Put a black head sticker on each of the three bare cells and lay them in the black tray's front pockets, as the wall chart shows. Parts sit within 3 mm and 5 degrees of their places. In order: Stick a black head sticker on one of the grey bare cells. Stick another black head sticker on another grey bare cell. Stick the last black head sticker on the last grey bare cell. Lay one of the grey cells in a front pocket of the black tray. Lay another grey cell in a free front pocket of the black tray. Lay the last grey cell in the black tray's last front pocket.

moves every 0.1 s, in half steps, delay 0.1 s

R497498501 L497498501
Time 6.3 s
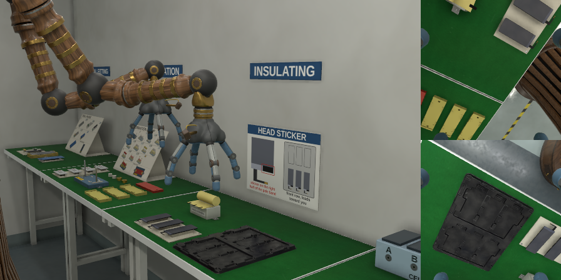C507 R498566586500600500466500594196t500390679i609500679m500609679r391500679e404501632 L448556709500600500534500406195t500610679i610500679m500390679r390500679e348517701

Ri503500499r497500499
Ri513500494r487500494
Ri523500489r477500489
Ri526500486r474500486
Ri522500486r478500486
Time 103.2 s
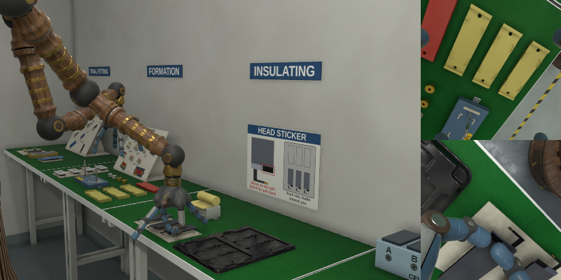C507 R469630639497600505442494582007t500487663i646500657m500513663r357500660e387506667 L392580787500600500534500406195t500610679i610500679m500390679r390500679e342543702

hold
hold
hold
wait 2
R500500500
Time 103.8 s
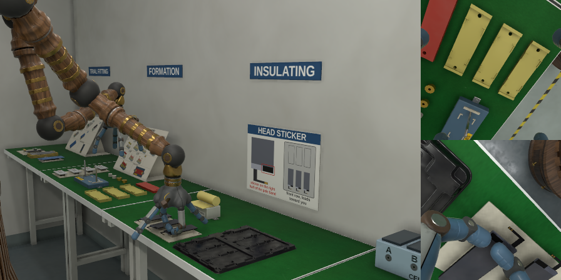C507 R469630639497600505442494582007t500487663i646500657m500513663r357500660e387506667 L392580788500600500534500406195t500610679i610500679m500390679r390500679e342543702

R503498503
R500498504e507494503
R496498505
R492500499
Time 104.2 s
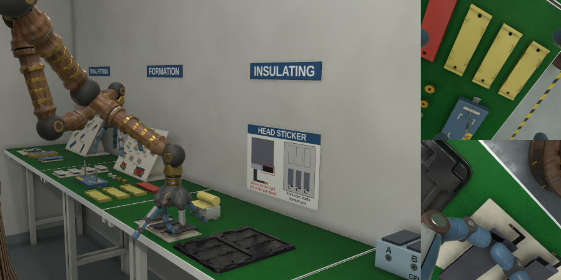C507 R469630640497600505442494582007t500487663i646500657m500513663r357500660e388505667 L392580788500600500534500406195t500610679i610500679m500390679r390500679e342543702

R491500491
R494498489
R500498491
R504500495
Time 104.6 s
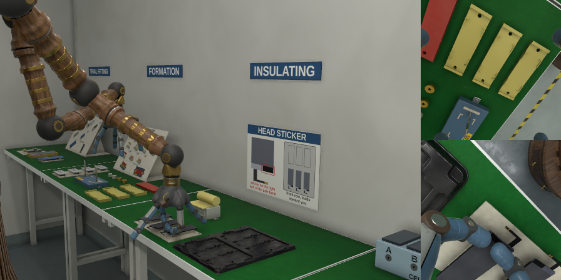C507 R468630639497600505442494582007t500487663i646500657m500513663r357500660e387506667 L392580787500600500534500406195t500610679i610500679m500390679r390500679e342543702

R505500498
R503500497
hold
R499498497
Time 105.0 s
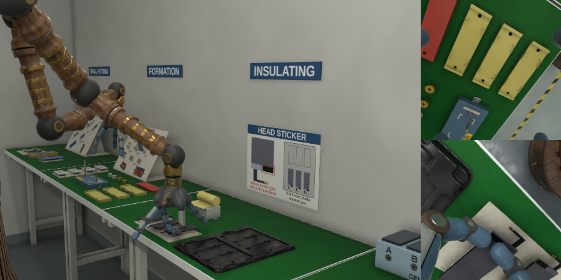C507 R469630639497600505442494582007t500487663i646500657m500513663r357500660e388506667 L392580788500600500534500406195t500610679i610500679m500390679r390500679e342543702

hold
hold
hold
hold
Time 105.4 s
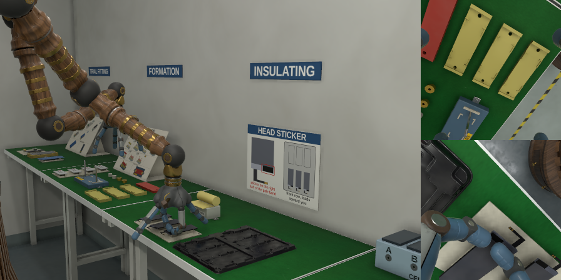C507 R469630639497600505442494582007t500487663i646500657m500513663r357500660e388506667 L392580788500600500534500406195t500610679i610500679m500390679r390500679e342543702

hold
hold
hold
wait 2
R499500497
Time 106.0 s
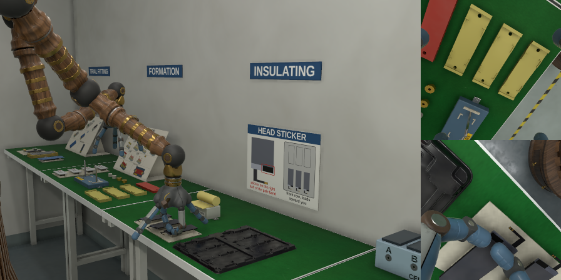C507 R469630639497600505442494582007t500487663i646500657m500513663r357500660e388506667 L392580787500600500534500406195t500610679i610500679m500390679r390500679e342543702

R498502499
R498502499
R498504499
R499506497
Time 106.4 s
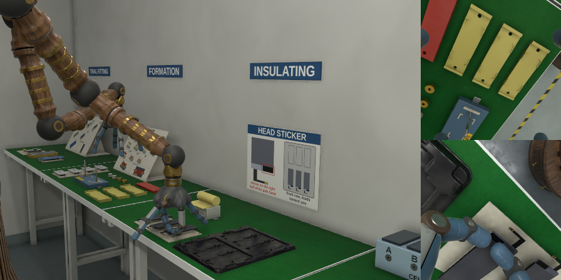C507 R469631639497600505442495582007t500487662i646500657m500513663r357500660e388506667 L392580787500600500534500406195t500610679i610500679m500390679r390500679e342543702

R499506497
R496506498
hold
hold
